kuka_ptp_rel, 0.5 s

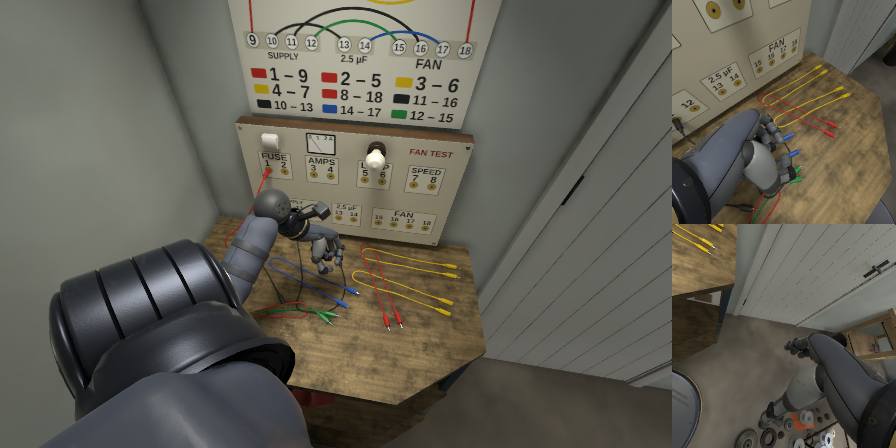R joints -9 4 -6 139 0 -101 1, 360 -193 160, -14 -6 -99, 98 10 -14, 96, tips 15 -12 123, 21 106 124, 4 106 125, -13 107 122, -28 104 102. L joints -11 20 36 115 51 -94 15, 371 380 145, -11 -55 -83, -91 -28 30, 7, tips 18 -31 106, 18 -63 108, 6 -43 74, -10 -40 66, -21 -39 59. Torso joints 815. Base. Head 49 46. Camera 102 61 728, 46 53 -72, 76 -65 0

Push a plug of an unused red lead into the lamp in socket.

R: PTP_REL {A1 -0.01, A2 0.01, A3 0.04, A4 0.07, A5 0.04, A6 -0.04, A7 -0.01}
L: PTP_REL {A1 7.30, A2 1.85, A3 -12.18, A4 -7.08, A5 8.47, A6 2.86, A7 -23.14}
L: GRIP(6.9)
